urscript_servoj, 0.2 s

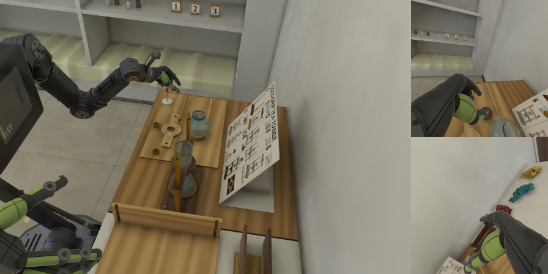R joints 62 102 -26 113 -85 57 -68, 442 -417 1306, 70 65 -29, 57 -75 -33, 96, tips 15 -12 123, 21 106 124, 4 106 125, -13 107 122, -28 104 102. L joints 15 21 4 123 -17 -94 96, 500 403 983, 73 0 -69, 0 -100 0, 18, tips 15 -24 124, 15 -69 125, 6 -44 74, -10 -40 66, -22 -39 60. Torso joints 430. Base. Camera 607 -656 1699, 2 73 -68, 100 4 7
servoj([1.0809, 1.7793, -0.4608, 1.9714, -1.4890, 1.0011, -1.1871]) # right
rq_move(0) # right
set_thumb([0.015, -0.012, 0.123]) # right
set_index([0.021, 0.106, 0.124]) # right
set_middle([0.004, 0.106, 0.125]) # right
set_ring([-0.013, 0.107, 0.122]) # right
set_little([-0.028, 0.104, 0.102]) # right
servoj([0.2543, 0.3598, 0.0739, 2.1416, -0.2977, -1.6493, 1.6740]) # left
rq_move(208) # left
set_thumb([0.015, -0.024, 0.124]) # left
set_index([0.015, -0.069, 0.125]) # left
set_middle([0.006, -0.044, 0.074]) # left
set_ring([-0.010, -0.040, 0.066]) # left
set_little([-0.022, -0.039, 0.060]) # left
set_torso([0.430])
set_base([0.000, 0.000, 0.0000])

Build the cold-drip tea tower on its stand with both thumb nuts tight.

servoj([1.0809, 1.7790, -0.4601, 1.9719, -1.4897, 1.0021, -1.1863]) # right
servoj([0.1536, 0.3886, 0.1785, 2.1225, -0.2913, -1.5717, 1.7167]) # left
rq_move(204) # left
set_thumb([0.015, -0.023, 0.124]) # left
set_index([0.015, -0.070, 0.125]) # left
set_base([0.000, 0.000, 0.0001])
